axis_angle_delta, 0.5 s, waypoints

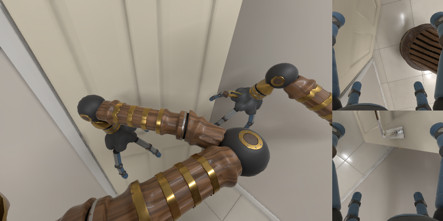R 673 -248 1202, 37 26 -89, 75 -65 12, 195, tips 0 -110 179, 109 0 179, 0 109 179, -109 0 179. L 454 182 1126, 18 -28 -94, -25 -94 24, 195, tips 0 110 179, 110 0 179, 0 -110 179, -110 0 179. Camera 122 6 1624, 78 10 -61, 12 -99 0

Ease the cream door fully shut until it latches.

right position: -1.4 10.6 0.2; rotation: -0.60 -0.56 0.58 15.6; middle: 0.0 0.0 0.0
left position: 0.0 0.1 0.1; rotation: -0.65 -0.73 -0.18 0.1
